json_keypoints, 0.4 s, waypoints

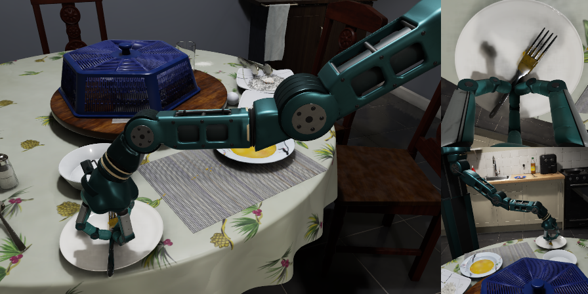R 620 271 18, 1 4 -100, -79 -61 -3, 5, tips 0 -15 137, 8 5 135, -6 4 136. Camera 225 662 549, 35 -78 -52, -91 -42 2
{"arm": {"points": [618.1, 266.4, 138.0, 629.4, 278.8, 18.5, 609.7, 263.7, 17.7], "thumb": [0.0, -14.9, 136.6], "index": [8.4, 4.9, 134.5], "middle": [-6.5, 3.7, 135.5]}}

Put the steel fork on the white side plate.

{"arm": {"points": [618.1, 266.5, 134.7, 638.9, 286.0, 15.6, 600.4, 256.6, 14.0], "thumb": [0.0, -26.0, 137.5], "index": [22.0, 12.4, 136.4], "middle": [-21.0, 12.3, 136.4]}}
